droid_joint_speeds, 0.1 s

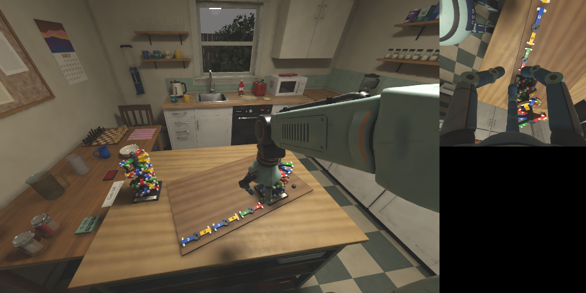R joints 17 -14 125 1 63 1, 283 -86 1155, 1 -2 -100, 95 -30 1, 33, tips 0 -25 146, 21 12 146, -21 12 146. Torso joints 303. Base. Head -25 35. Camera 50 173 1573, 75 -35 -57, -42 -91 0

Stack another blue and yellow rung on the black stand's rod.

[-0.95, 0.01, 0.03, -0.11, -0.09, 2.18, 0.77, 0.000, 0.000, 0.000, 0.000, 0.000, 0.000, 0.000, 0.000, 0.000, 0.000, 0.000, 0.000, 0.00, 0.00, 0.00]
